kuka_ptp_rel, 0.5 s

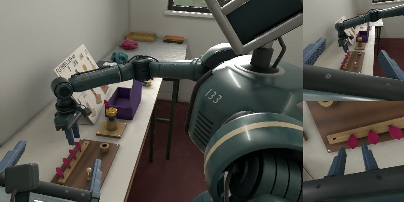R joints 78 24 -84 66 82 -90 43, 556 -162 77, -8 -2 -100, 3 100 -2, 32. L joints 16 39 25 119 -58 84 -55, 372 237 363, 23 -97 -7, -92 -19 -33, 110. Torso joints 396. Base. Camera 198 504 632, 10 -87 -47, -99 -14 5

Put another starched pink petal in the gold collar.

R: PTP_REL {A1 -2.21, A2 -0.28, A3 -0.44, A4 -0.72, A5 -1.32, A6 2.13, A7 -0.82}
